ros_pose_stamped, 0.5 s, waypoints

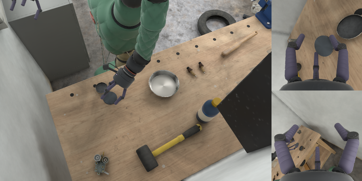R 480 -1 257, 58 79 -20, 79 -61 -6, 102. L 278 446 67, 77 21 -60, -7 -92 -39, 76. Camera 350 850 978, -20 -38 -90, -91 42 2
right_pose: {position: {x: 0.4802, y: -0.0012, z: 0.2567}, orientation: {x: -0.702, y: -0.326, z: -0.556, w: 0.302}}
right_gripper: {position: 0.1020}
left_pose: {position: {x: 0.2778, y: 0.4459, z: 0.0669}, orientation: {x: -0.888, y: 0.115, z: -0.411, w: 0.169}}
left_gripper: {position: 0.0760}

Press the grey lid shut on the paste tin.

right_pose: {position: {x: 0.4802, y: -0.0012, z: 0.2566}, orientation: {x: -0.702, y: -0.326, z: -0.557, w: 0.302}}
left_pose: {position: {x: 0.2756, y: 0.4284, z: 0.0743}, orientation: {x: -0.870, y: 0.121, z: -0.443, w: 0.178}}
left_gripper: {position: 0.0577}
